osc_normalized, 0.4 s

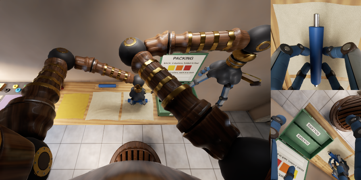R 432 -398 401, 0 0 -100, 0 100 0, 195, tips 0 -110 179, 109 0 179, 0 109 179, -109 0 179. L 537 -20 72, 5 0 -100, -71 -70 -3, 48, tips 0 35 177, 33 0 176, 1 -32 176, -33 1 177. Base. Head 0 56. Camera 109 0 873, 55 0 -83, 0 -100 0

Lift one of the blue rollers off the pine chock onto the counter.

[0.000, 0.000, 0.000, 0.000, 0.000, 0.000, -1.00, 0.000, 0.000, 0.000, 0.000, 0.000, 0.000, 0.000, 0.000, 0.000, 0.000, 0.000, 0.000, -0.259, 0.000, -0.134, -0.004, 0.062, 0.001, 0.66, 0.000, 0.000, 0.000, 0.000, 0.000, 0.000, 0.000, 0.000, 0.000, 0.000, 0.000, 0.000, 0.000, 0.000, 0.000, 0.000, 0.000]
